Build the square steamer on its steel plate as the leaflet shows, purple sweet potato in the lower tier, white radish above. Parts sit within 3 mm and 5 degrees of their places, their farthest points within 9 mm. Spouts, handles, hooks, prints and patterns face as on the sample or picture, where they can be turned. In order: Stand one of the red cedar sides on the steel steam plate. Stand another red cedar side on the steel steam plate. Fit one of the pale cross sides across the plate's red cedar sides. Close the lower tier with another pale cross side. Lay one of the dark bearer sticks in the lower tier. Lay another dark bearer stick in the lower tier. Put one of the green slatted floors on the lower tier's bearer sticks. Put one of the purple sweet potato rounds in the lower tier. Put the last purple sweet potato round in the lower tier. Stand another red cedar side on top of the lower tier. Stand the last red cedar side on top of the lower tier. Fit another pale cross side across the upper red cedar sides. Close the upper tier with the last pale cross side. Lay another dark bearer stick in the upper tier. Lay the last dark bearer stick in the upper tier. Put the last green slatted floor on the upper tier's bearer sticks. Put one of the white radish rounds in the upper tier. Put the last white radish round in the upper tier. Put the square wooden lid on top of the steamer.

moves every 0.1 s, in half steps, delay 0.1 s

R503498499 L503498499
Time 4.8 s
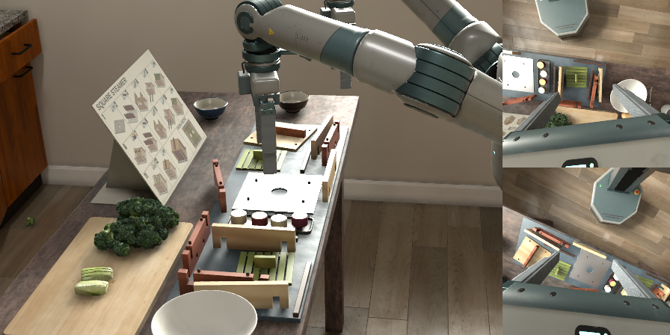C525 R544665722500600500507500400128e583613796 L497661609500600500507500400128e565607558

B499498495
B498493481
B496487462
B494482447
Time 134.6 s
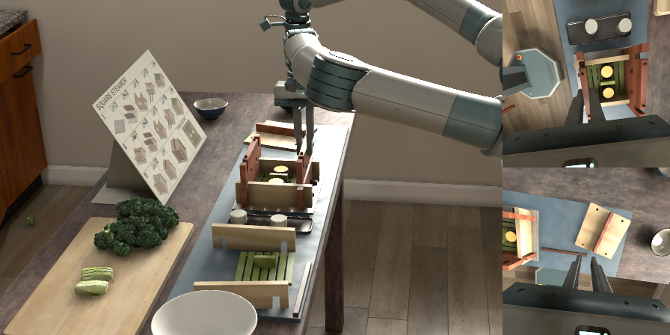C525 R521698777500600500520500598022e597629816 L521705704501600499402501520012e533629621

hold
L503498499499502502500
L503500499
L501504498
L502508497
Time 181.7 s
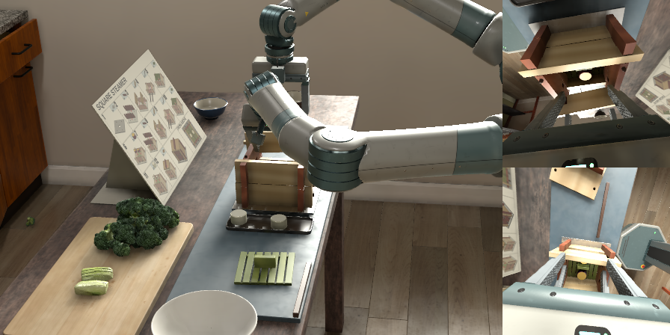C525 R508697725501600500598499479100e573615778 L506705714513579560402500521103e530657595

R502524501
R502524501
hold
hold
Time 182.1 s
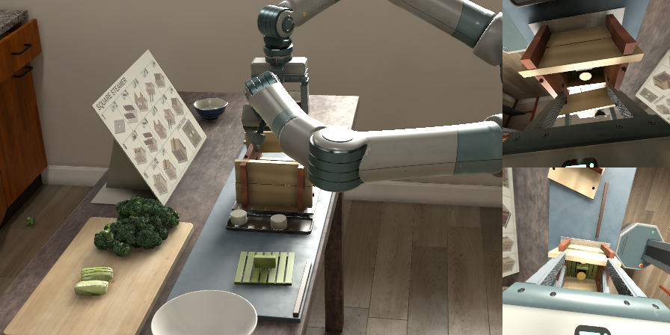C525 R508697725503600499598497479100e572616778 L506705714513579560402500521103e530657595

hold
R500516500
R500510500
R500504500
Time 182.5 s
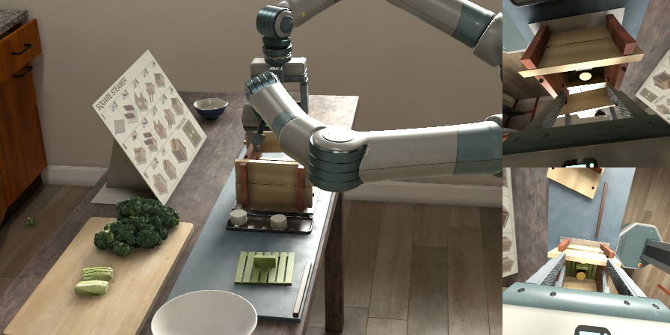C525 R508697725503600499598497479100e572617778 L506705714513579560402500521103e530657595

R502502501 L502498501
R502502501
R502504501
R502510501
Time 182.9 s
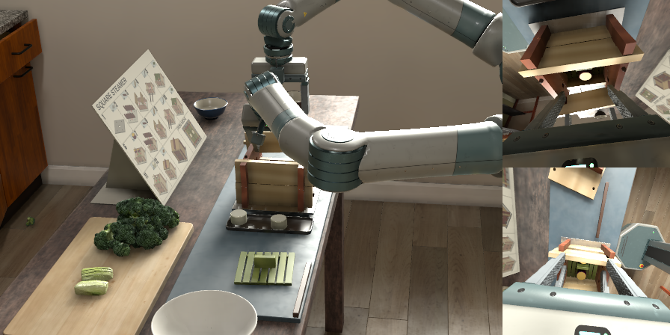C525 R508697725501600500598499479100e573616778 L506705714513579560402500521103e530657595

R502516501
R502522501
R502528501
hold
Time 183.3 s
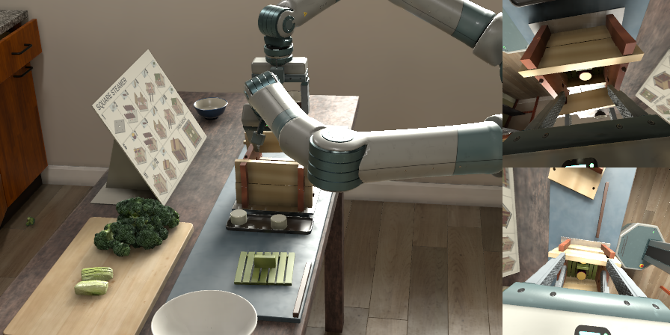C525 R508697725502600499598498479100e573616778 L506705714513579560402500521103e530657595

hold
hold
hold
R499518502
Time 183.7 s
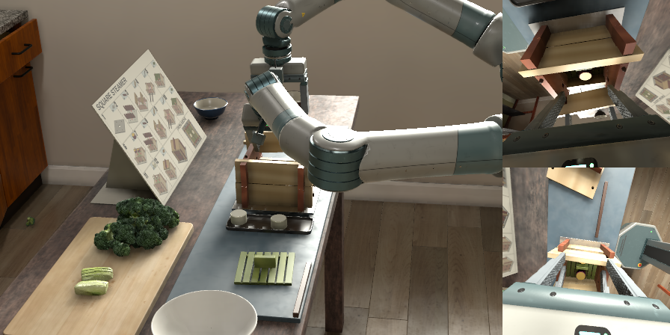C525 R509697725504600499598496479100e572617778 L506705714513579560402500521103e530657595

R499512502 L500500500500500500497
R499508502
R500506500
hold
hold
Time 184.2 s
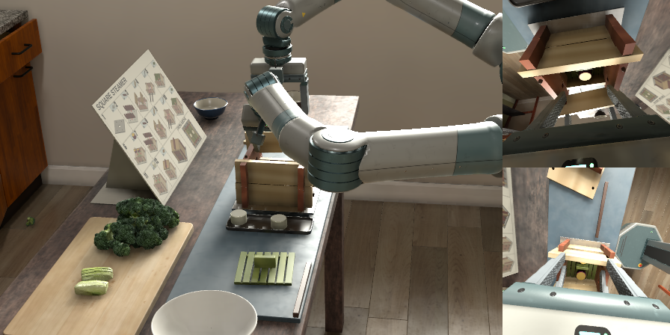C525 R508697725503600499598497479100e573616778 L506705714513579560402500521100e530657595

R502510501
R502516501 L503498499
R502522501
R502526501
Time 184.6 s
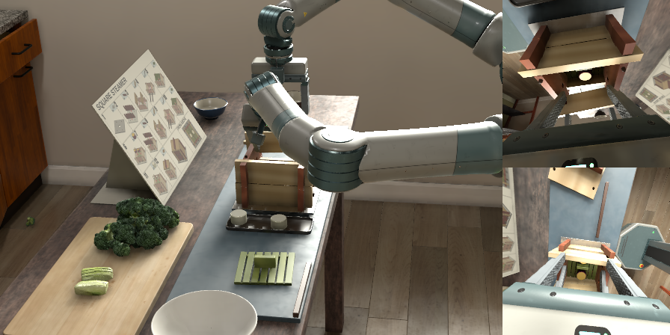C525 R508697725502600499598498479100e573616778 L506705714513579560402500521100e530657595

R500528500
hold
hold
hold
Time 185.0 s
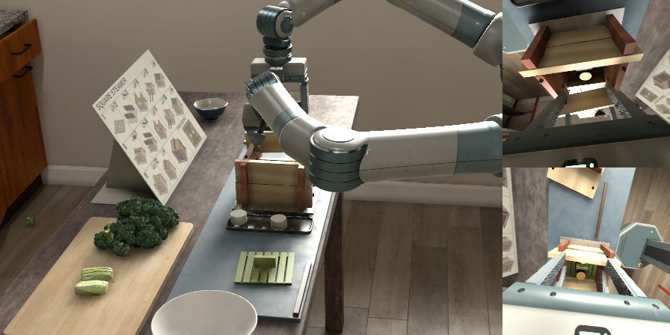C525 R508697725504600499598496479100e572617778 L506705714513579560402500521100e530657595

R499520502 L500486500
R499514502 L502474501
L502464501
L507466500
